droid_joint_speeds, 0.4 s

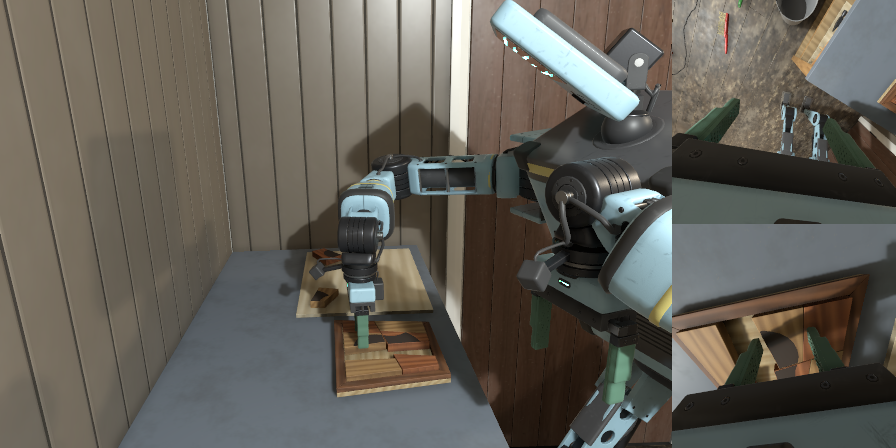R joints 113 46 -97 106 -95 81 75, 490 -222 41, 0 0 -100, -24 -97 0, 59. L joints 103 49 -55 130 99 -115 81, 374 217 204, 0 0 -100, 0 -100 0, 110. Torso joints 407. Base. Camera 784 650 545, -26 -92 -28, -96 29 -4

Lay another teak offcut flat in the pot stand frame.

[0.10, 0.13, 0.06, 0.07, 0.10, 0.11, -0.10, 0.38, 0.00, 0.00, 0.00, 0.00, 0.00, 0.00, 0.01, 0.00, 0.000, 0.000, 0.000, 0.000]
